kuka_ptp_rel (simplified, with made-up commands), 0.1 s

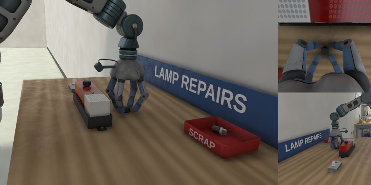R joints 50 -53 27 95 0 58 -44, 580 -102 875, 0 0 -100, 67 74 0, 47, tips 0 -33 157, 33 0 157, 0 33 157, -33 0 157. Torso joints 528. Base. Camera 340 -815 1130, 36 90 -27, 93 -36 5

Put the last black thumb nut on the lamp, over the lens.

PTP_REL {A1 0.01, A2 -0.01, A3 0.07, A4 0.07, A5 0.00, A6 -0.15, A7 0.01}
GRIP(47.3)
